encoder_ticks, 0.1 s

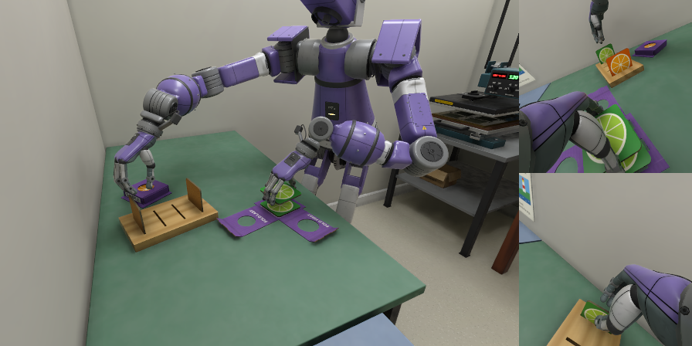R joints 94 39 -72 63 -124 53 -132, 700 -258 142, 7 18 -98, 96 -27 1, 24, tips 15 27 124, 21 66 125, 4 66 125, -13 67 122. L joints 55 31 -63 123 21 -78 55, 395 -14 58, -9 -15 -99, -94 35 3, 93, tips 16 6 124, 21 -104 125, 4 -100 125, -13 -101 122. Torso joints 456. Base. Camera 1069 348 491, -75 -49 -44, -55 84 0
3118,2487,1226,2769,632,2652,551,24,15,27,124,21,66,125,4,66,125,-13,67,122,2677,2397,1334,3447,2292,1166,2674,93,16,6,124,21,-104,125,4,-100,125,-13,-101,122,456,0,0,2048

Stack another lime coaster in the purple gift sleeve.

3135,2443,1222,2668,636,2655,530,24,15,27,124,21,66,125,4,66,126,-13,67,122,2671,2373,1305,3452,2222,1126,2689,77,14,-3,126,21,-96,126,4,-98,125,-12,-99,122,456,0,0,2048
